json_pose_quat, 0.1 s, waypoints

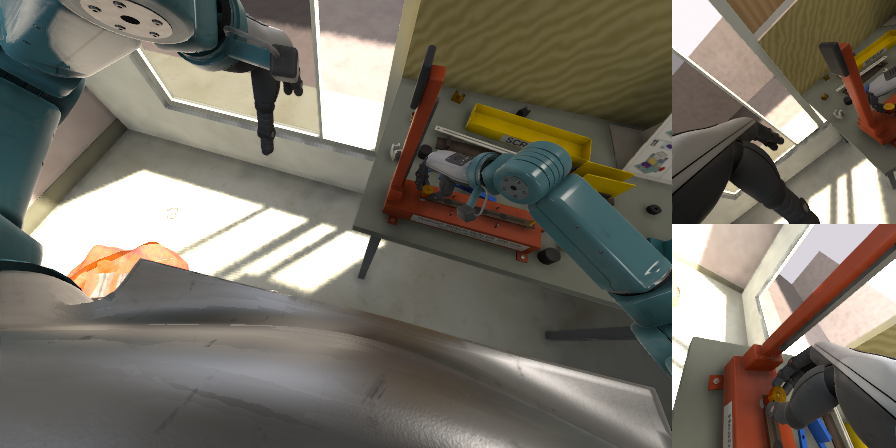R 477 -111 884, 6 4 -100, 74 67 8, 18, tips 15 27 124, 24 59 125, 6 60 125. L 387 158 1107, 0 0 -100, -100 0 0, 96, tips 15 12 123, 21 -106 124, 4 -106 125. Base. Camera 121 14 1361, 42 10 -90, 24 -97 0
{"right": {"position": [0.477, -0.111, 0.884], "rotation": [0.020, 0.404, 0.914, 0.033], "gripper": 0.018, "thumb": [0.015, 0.027, 0.124], "index": [0.024, 0.059, 0.125], "middle": [0.006, 0.060, 0.125]}, "left": {"position": [0.387, 0.158, 1.107], "rotation": [0.000, 0.707, -0.707, 0.000], "gripper": 0.096, "thumb": [0.015, 0.012, 0.123], "index": [0.021, -0.106, 0.124], "middle": [0.004, -0.106, 0.125]}, "base": [0.000, 0.000, 0.000]}

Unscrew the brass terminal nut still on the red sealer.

{"right": {"position": [0.476, -0.112, 0.883], "rotation": [0.004, 0.101, 0.994, 0.041], "gripper": 0.003, "thumb": [0.016, 0.035, 0.122], "index": [0.023, 0.053, 0.123], "middle": [0.006, 0.056, 0.123]}}
